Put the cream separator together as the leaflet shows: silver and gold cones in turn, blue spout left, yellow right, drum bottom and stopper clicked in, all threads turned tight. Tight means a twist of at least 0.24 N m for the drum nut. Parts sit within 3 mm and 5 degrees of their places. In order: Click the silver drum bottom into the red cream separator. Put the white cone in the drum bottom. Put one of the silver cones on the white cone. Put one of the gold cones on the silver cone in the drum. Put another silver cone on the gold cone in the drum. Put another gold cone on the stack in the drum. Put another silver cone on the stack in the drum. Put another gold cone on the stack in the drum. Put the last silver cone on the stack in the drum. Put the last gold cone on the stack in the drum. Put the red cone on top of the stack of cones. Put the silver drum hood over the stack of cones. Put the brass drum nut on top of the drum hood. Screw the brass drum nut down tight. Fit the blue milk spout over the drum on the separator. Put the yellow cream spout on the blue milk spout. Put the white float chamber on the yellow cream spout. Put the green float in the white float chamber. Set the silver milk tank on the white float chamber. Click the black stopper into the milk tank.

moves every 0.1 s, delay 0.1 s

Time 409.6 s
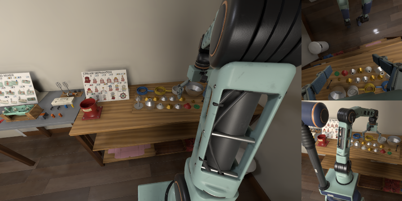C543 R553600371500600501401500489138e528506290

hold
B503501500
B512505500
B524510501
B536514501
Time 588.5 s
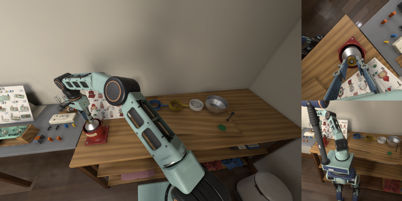C543 R394639361499600500409500542032e472554323

R501501500500521499500
R501501500500521499500
R501501500500521499500
R501501500500521499500
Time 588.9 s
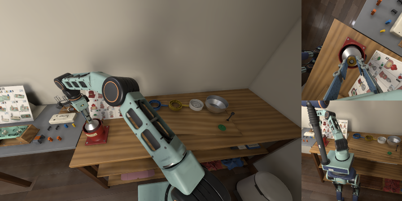C543 R394639361499600500427500568032e471553321

R501501500500521499500
R501501500500521499500e499501500
R501501500500522499500
R501501500500522499500
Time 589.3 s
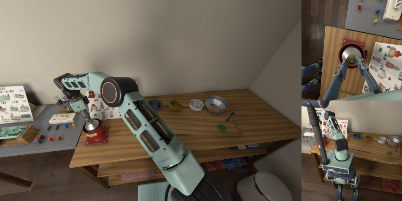C543 R394640361500600500453500588032e470553321

R501501500500521500500
R501501500500521500500
R501501500500521499500
R501501500500521499500
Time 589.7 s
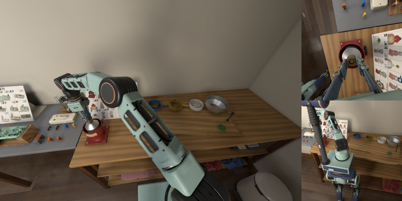C543 R394640361500600500483500599032e469552319

R501501500500521499500
R501501500500521500500
R501501500500519500500
R501501500500512499500
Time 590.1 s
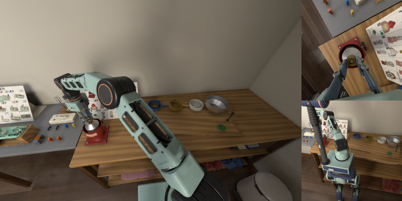C543 R394640361499600500514500599032e469551318

hold
hold
R501501500500479500510
R501501500500458500509e505504508
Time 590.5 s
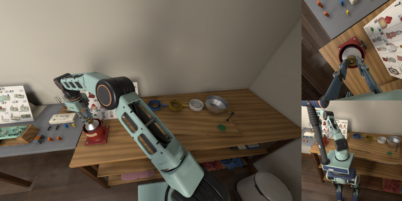C543 R394640361500600500506500600033e469552318

R500501500499451500500
R499500500499450500500
R499499500500450500500
R500499500500450501500
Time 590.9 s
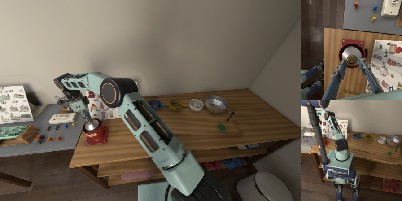C543 R394640361500600500436500577042e470554321

R500500500500450501500
R500500500500450500500
R499500499500450500500e504507508
R500500500499451500500
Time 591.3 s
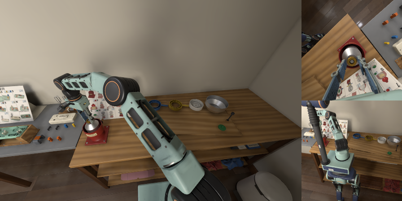C543 R394640361500600500401500513042e472555324

R501500501499450500500
R500500500500454500460
R500500500500470500460
R500500500500488500460
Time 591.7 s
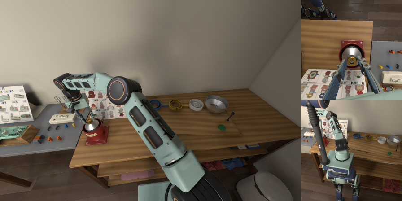C543 R394640361500600500412500452033e473557326

hold
hold
hold
hold
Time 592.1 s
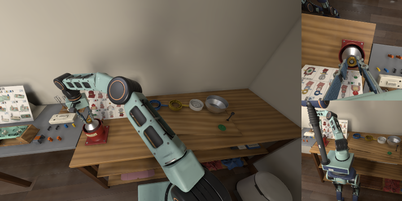C543 R394640361500600500413500450032e473557326

R500500500500509500500
R500500500500518500500
R500500500500522500500
R500500500500522500500
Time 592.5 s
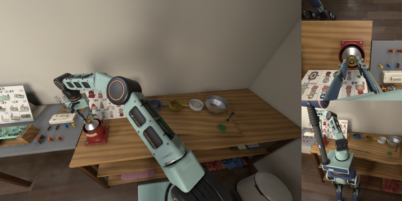C543 R394640361500600500405500469032e473556325

R500500500500499500500
hold
hold
hold
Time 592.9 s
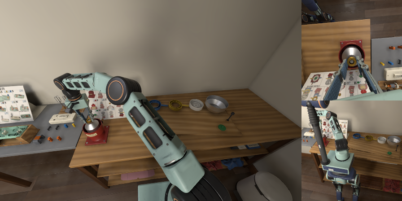C543 R394640361500600500405500469032e473556325

hold
R500500500500508500500
R500500500500515500500
R500500500500512500500
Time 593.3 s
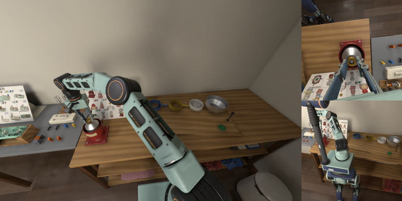C543 R394640361500600500402500478032e473556324

R500500500500506500500
hold
hold
R500500500500502500514
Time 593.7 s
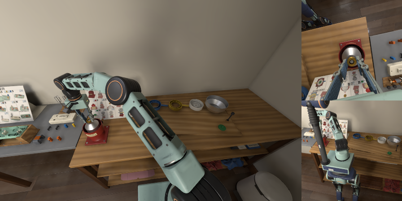C543 R394640361500600500402500482032e473555324

hold
hold
hold
hold
